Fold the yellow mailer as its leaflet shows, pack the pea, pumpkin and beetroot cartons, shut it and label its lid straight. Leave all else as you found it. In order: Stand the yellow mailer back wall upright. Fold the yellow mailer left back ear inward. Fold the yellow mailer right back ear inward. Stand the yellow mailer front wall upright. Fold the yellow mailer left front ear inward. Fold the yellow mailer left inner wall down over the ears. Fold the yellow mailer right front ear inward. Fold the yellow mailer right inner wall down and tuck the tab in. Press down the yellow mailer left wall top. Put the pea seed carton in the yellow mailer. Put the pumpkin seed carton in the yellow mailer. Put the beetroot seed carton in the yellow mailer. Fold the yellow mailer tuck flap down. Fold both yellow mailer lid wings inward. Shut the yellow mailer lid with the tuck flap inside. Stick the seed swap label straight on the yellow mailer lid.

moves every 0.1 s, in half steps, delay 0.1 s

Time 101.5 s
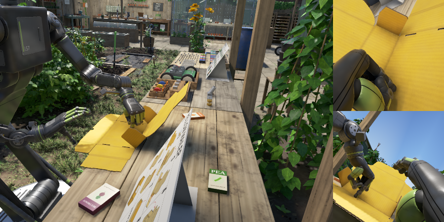C521 R423615484585541534540409512096t515471613i521621614m504622616r488622612l471618591e306588450 L471624506510598485446518582000t521456580i518455623m507456574r490460566l477461560e403585588

R547498506t500505503i500499501m500498501
R544482506500496503500t500497499i500502499m500502500 Li501505498
R535458502502494511500 Li501504498
R534440498505492520500t498500500 Li500503498
R541440497506492527500t496501499 Li500504498
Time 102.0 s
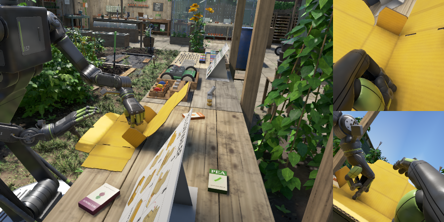C521 R432611485581545537544411512096t518471614i521621615m504622616r488622612l471618591e314591447 L471624506511598485446518582000t521456580i518455623m507456574r490460566l477461560e404585588

R550454497508492531500t495501500 Li501505498
R553468494512494533500t496501499
R551478490515496533500t496500499 Li501506497
R550486489516498532500t496499499 Li501506497
R548492487518500530500t496496498
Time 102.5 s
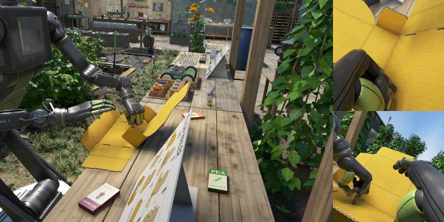C521 R443602483562563546569428507096t516476615i521621614m504622616r488622612l471618591e328587427 L471624506511598485446518582000t521456580i518456623m507456574r490460566l477461560e403585588

R546498484519502529500t496496498 Li501506497
R543502481520504527500t497498498 Li501507497
R537508481522510526500
R530510480522516523500t497501500 Li501507497
R523512478519520520500t497503502 Li501507497
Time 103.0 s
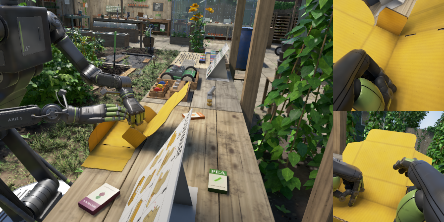C521 R453603479548567556585448490096t515468611i521621614m504622616r488622612l471618591e343583419 L471624506510598485446518582000t521456580i518457623m507456574r490460566l477461560e404585588

R520516478518522519500t497504502
R526520475515524522500e509522530 Li501506497
R533524477513524523500t497504502e520520527 Li501504498
R526516487507514513500e516512520
R510506496501504504500 Li501506497
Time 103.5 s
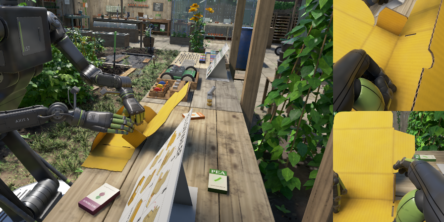C521 R460608474547568557588469465096t515471613i521621614m504622616r488622612l471618591e345589426 L471624506510598485446518582000t521456580i518456623m507456574r490460566l477461560e404585588

R501500499t497503500
Rt497502500
hold
Rt500500499
R504498502499496499500
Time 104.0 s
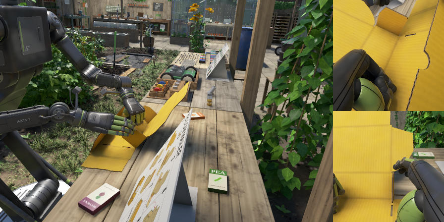C521 R460608473546569556588470464096t512473614i521621614m504622616r488622612l471618591e346589427 L471624506510598485446518582000t521456580i518456623m507456574r490460566l477461560e404585588

R508494509500484500500t502500500
R512494513500472503500
R511498512503472509500t504499500 Li501507497
R504504510504478516500
R491502508502486514500t503499499
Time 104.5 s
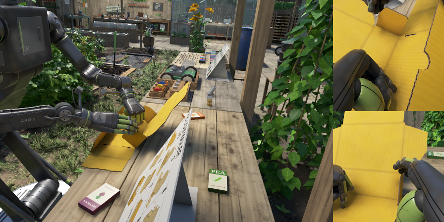C521 R461608476532570564595475480096t514473614i521621614m504622616r488622612l471618591e354580416 L471624506510598485446518582000t521456580i518457623m507456574r490460566l477461560e404585588

R483500508
R477500508500496503500m500499500 Li501504498
R479500506
Li501504498
R497502503t500499499m500499499
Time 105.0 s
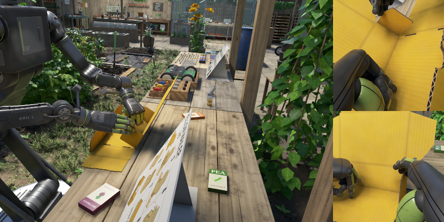C521 R457608477525571566597480484096t515472614i521621614m504622616r488623611l471618591e356575411 L471624506510598485446518582000t521456580i518457623m507456574r490460566l477461560e404585588

hold
hold
Ri500499500m500501500r500494504l500496504
R498502504t499506504i500497502m500499501l500495504
R493502504
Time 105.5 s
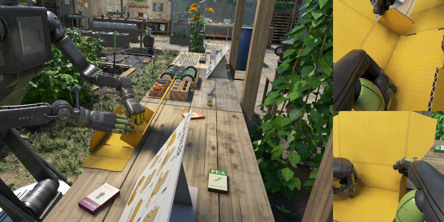C521 R457608477525571566597480485096t516469612i521620615m505622615r487621613l472616593e356575411 L471624506510598485446518582000t521456580i518457623m507456574r490460566l477461560e404585588

R489502502i500498501
R487502504500498500500t499504502i500498501r500497502l500499501 Li500504498
R487502504t499504502i500498501m499498501r500497502
R487504504500496500500r500496502l500498502
R487504504t498504502i500498502m499497502
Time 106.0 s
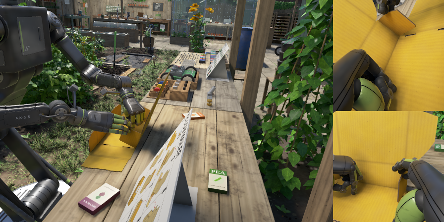C521 R454608477525571566597480485096t517476616i521616617m505620616r487617616l472613596e354575410 L471624506510598485446518582000t521456580i518457623m507456574r490460566l477461560e404585588

R484506504501496501500i500498501m499497502r501497502l500498502
R484508504t498504502i500497502m499497502r501497502 Li501505498
R490506504t498504502m500497502l500498502
Ri500498501r500497501
Rt498504501i500498501m499497501r500497501l500498502 Li500504498
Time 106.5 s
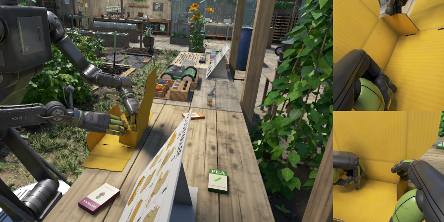C521 R450609477523571567597481487096t517479618i521613619m505617619r487613618l472610599e352573409 L471624506510598485446518582000t521456580i518457623m507456574r490460566l477461560e404585588

Rt498504501i500498501m499497501r500497502l500498501 Li500503498
Ri500498501 Li500501499
Rt499504502i500498501m499497502
Rt499505502i500497501l500501499 Li500502499
Rt499506502i500497501m499497501r500499500
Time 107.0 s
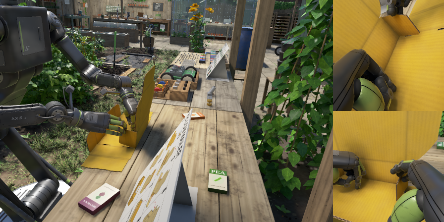C521 R450609477523570567597481487096t516484620i521610621m505614620r487610620l472604602e352573409 L471624506510598485446518582000t521456580i518456623m507456574r490460566l477461560e404585588

Rt499506502i500497502m499496502r500498501l499501499
Rt499506502i500497502l499502499 Li500503499
Rt499507502i500496502m499496502l499502499 Li500504498
Rt499508502i500495502m499495502r500498501l500501499 Li501505498
Rt499509502i500495502m499495502r500497500l500499500 Li501506497
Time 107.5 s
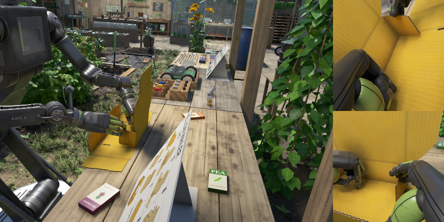C521 R450609477523571567597481487096t516491622i521605623m505611622r487608621l472605602e352573409 L471624506510598485446518582000t521456580i518456623m507456574r490460566l477461560e403585588

Rt500513503i500492503m499492503r501494500l500497502
Rt500509503i500495503l500497502 Li501506497
Rt500503502i500499501m500497502 Li501507497
Rt499499501m500498501r500497500l500497501
Rt499497500i500502499m499500500 Li501508496l501500500
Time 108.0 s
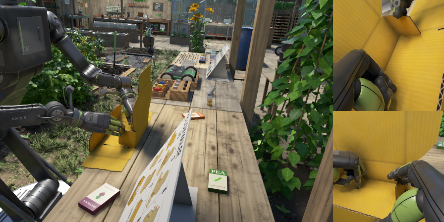C521 R450609477523571567597481487090t516496625i521598627m505604625r488602621l472601604e352573409 L471624506511598485446518582000t521456580i518457623m507456574r490460566l477461560e403585588

Rt499501501i500501500m499496500r500496500l500498501
R501504501t500501500i500500499r500495500l500497502 Li501509496
R500508503t500501500i500501499 Li499504498
R500512503i500501499 L488532511
R501514504t499500500m499500500 Li501503498l499500500
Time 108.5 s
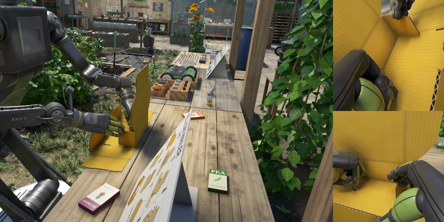C521 R450610477523570567597481487092t516492624i521598626m505600625r487596621l472596606e352573409 L470624505510598485446518582000t521457580i519464619m507456574r490460566l478461560e403585588

R503514503i500501500 Li501502499
R503516500 Li500501500
R503516500 L495534513i499500500
R501518501 Li499499500
L497534511i499498500
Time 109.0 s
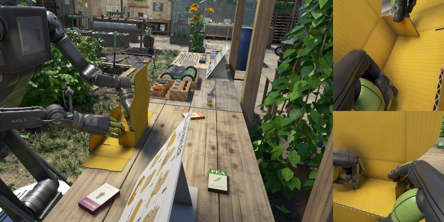C521 R450612478524570567597479487094t516491624i521599626m507601625r487595621l472596607e351574410 L470624506510598485446518582000t521457581i519463620m507456574r490460566l477461560e403585588

R503514500
Li498497502
Li498497502
hold
R507506499500500503500t499499500i500502499m498501500r501502500l500502499 Li499498501
